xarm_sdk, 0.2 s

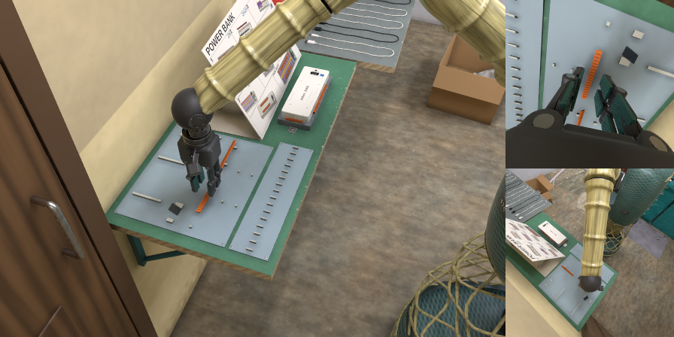R 857 -64 60, -1 -1 -100, 96 -27 -1, 30. Camera 650 665 926, 8 -67 -74, -100 -9 -3
arm.set_servo_cartesian([856.7, -63.6, 59.9, -179.5, 0.6, 74.4])
arm.set_gripper_position(229)

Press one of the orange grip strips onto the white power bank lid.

arm.set_servo_cartesian([857.8, -63.1, 50.1, -179.8, 0.3, 74.3])
